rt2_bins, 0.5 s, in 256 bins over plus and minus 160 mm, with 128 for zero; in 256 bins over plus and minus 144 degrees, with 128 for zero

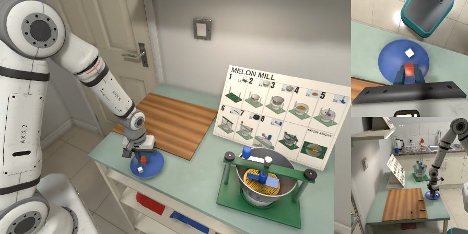R 424 74 20, 0 0 -100, -66 75 0, 22. Base. Camera 224 -432 693, 45 60 -66, 75 -66 -8

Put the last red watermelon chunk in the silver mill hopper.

0 141 87 185 128 127 127 208 128 128 128
